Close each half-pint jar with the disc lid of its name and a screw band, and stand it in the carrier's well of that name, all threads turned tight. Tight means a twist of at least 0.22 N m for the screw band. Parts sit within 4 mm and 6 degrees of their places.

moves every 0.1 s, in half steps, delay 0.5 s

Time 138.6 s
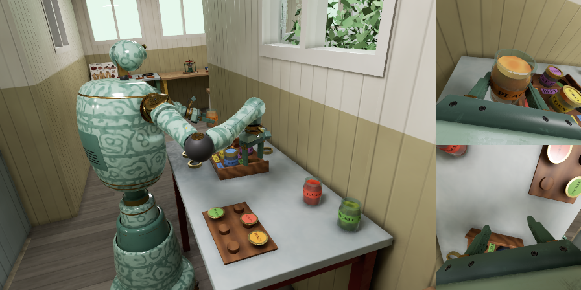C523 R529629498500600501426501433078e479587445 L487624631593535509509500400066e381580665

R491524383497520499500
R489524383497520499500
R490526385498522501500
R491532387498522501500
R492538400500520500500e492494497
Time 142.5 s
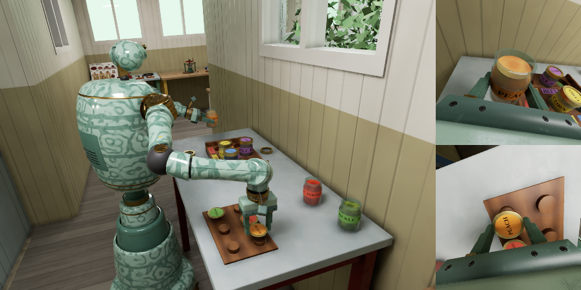C523 R525654430500600499404500472062e453591437 L487624631593535509509500400066e381580665

R506470610500480500500e542494509
R506470610503478501500e550494512
R508470611503478501500e558490515
R508468609502480499500e565490521
R508468609500480500500e568486524
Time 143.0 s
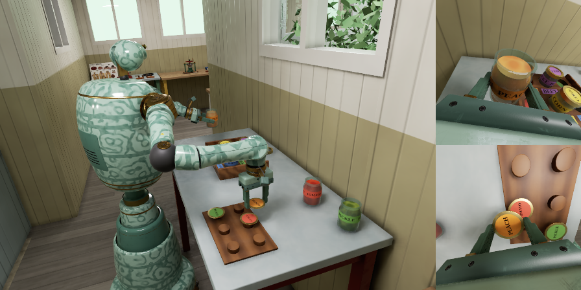C523 R527647457500600500410500456062e456588437 L487624631593535509509500400066e381580665

R507470607500480500500e573486531
R505470608503480501500e576482538
R503470609503480501500e576482545
R499468608502480499500
R494468608502478499500
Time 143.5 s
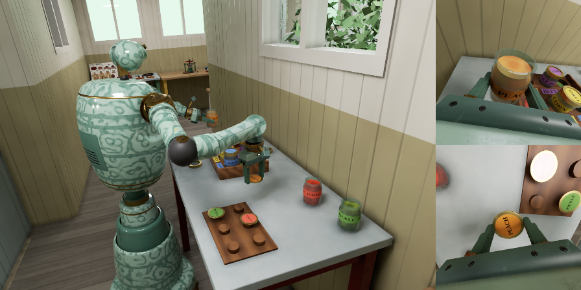C523 R529639486500600500420500440062e469586440 L487624631593535509509500400066e381580665

R490468608500478500500
R488466609500480500500
R483466606503480501500
R476468607503478501500
R471468605502478499500
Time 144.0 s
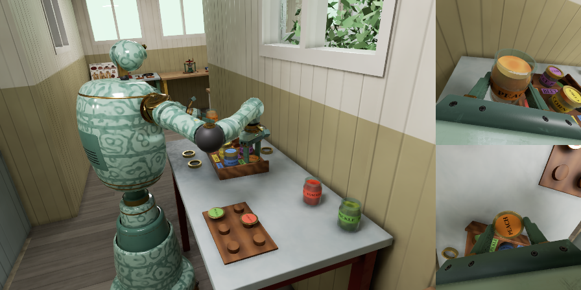C523 R529631515500600500433500426062e490581451 L487624631593535509509500400066e381580665

R469468603502480499500
R463468601503480501500e534460590
R459468601503480501500e529458592
R456468598502480499500
R454468599502480499500
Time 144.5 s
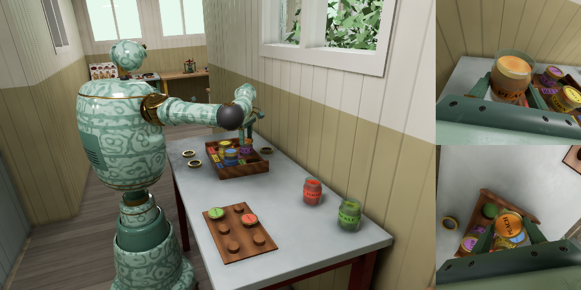C523 R524623544500600499449499414062e507570470 L487624631593535509509500400066e381580665

R451468598502480499500
R451468598503480501500
R451468598503480501500
R453468597502480499500
R452468599502478499500
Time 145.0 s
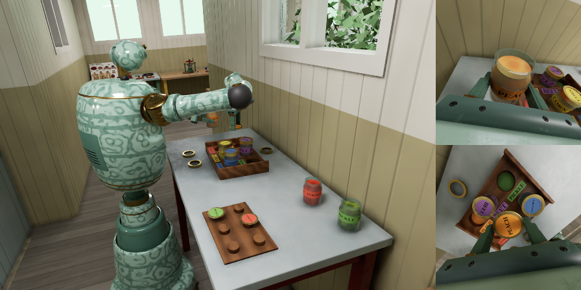C523 R514615570500600499465500406062e517560494 L487624631593535509509500400066e381580665

R452468599502478499500
R451470598501480502500
R453470597503480501500
R454476594502480499500
R456484589502480499500
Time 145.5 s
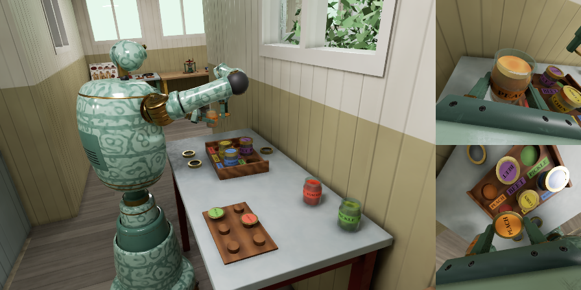C523 R501607596500600500483500401062e516552522 L487624631593535509509500400066e381580665

R468500569502482499500
R479516545502484499500
R491524521
R498522505
R500514500
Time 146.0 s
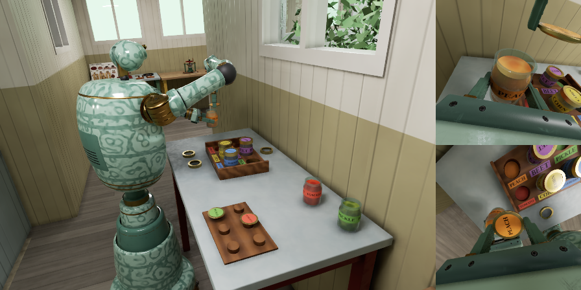C523 R488600621500600499502499400062e506547548 L487624631593535509509500400066e381580665

R501506497
hold
hold
hold
R497508499
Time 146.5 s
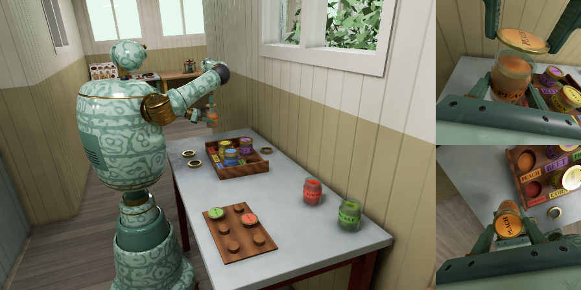C523 R484605630500600500511500401062e500549559 L487624631593535509509500400066e381580665

R495518498501500502500
R495522498
R497518499
R500512500
R499506498
R499502498
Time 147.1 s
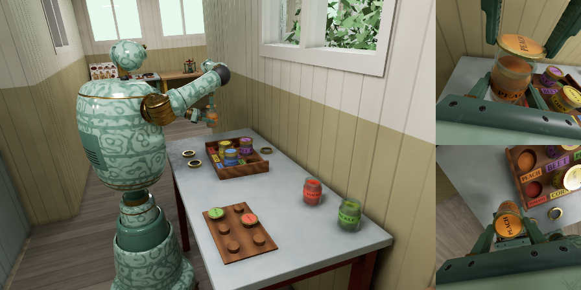C523 R484607630500600500511500401062e500550558 L487624631593535509509500400066e381580665

R499502498498500501526
hold
R497500499500500500500
hold
hold
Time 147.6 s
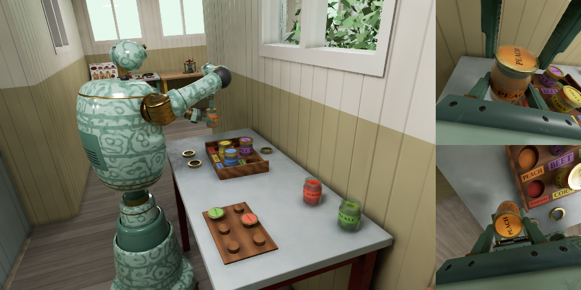C523 R483611630499600500511500401062e501553559 L487624631593535509509500400066e381580665

hold
R499484498
R495470498 L498496501
R485458489500496500500 L494496511502498499500
R469456476500492500500 L486496525502494499500
R446470457500490500500 L475496549499486498500
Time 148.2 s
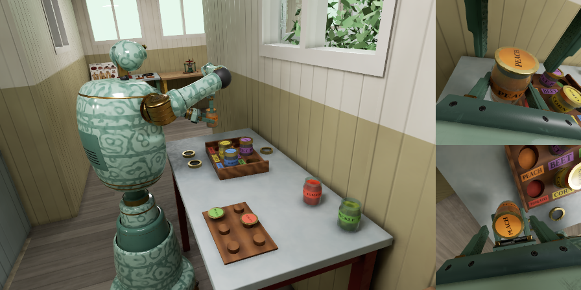C523 R483611630499600500511500401088e501553559 L487624631593535509509500400066e381580665

R425490442500490500500 L464496571499480498500
R415508435499488498500 L456498587500478500500
R415520435499488498500 L452498595500476500500
R423542438500488500500 L451496598502476499500
R431562446498488501500 L452496595502476499500
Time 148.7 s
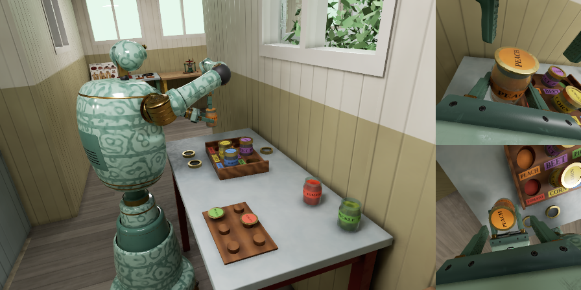C523 R480604628499600500513500401088e501548557 L486624634593535511511501401066e379580666

R446580457498488501500 L459498584499478498500
R459594467498488501500 L464498571499482498500e465494504
R473602476500488500500 L477498548502488499500
R482604483500488500500e502570516 L487496527502492499500
R489608489500488500500e500570515 L492498512
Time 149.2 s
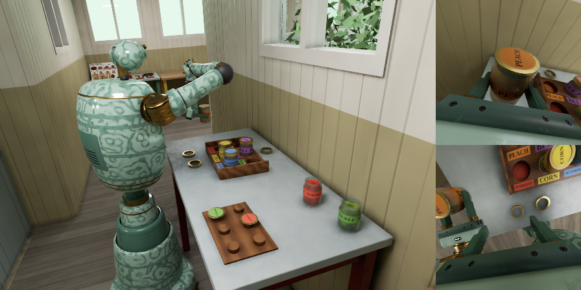C523 R460607612500600501524500403088e504548553 L475623657589534529531500405066e365580670

R493606494500490500500e498566512 L495496504500498500500
R497596497500492500500 L498496501
R501580497502492499500
R501554497
R499530498
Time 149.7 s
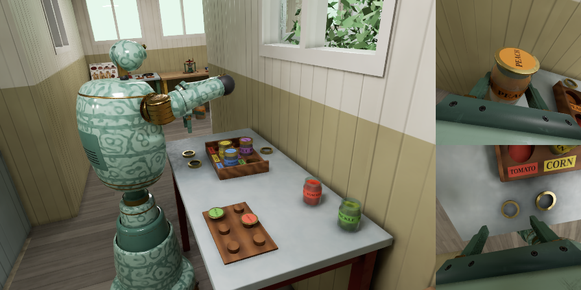C523 R451631604500600500534500406088e505563557 L467623673585534541544500410066e357579671

R499514498500500500500
R500506500
hold
hold
hold
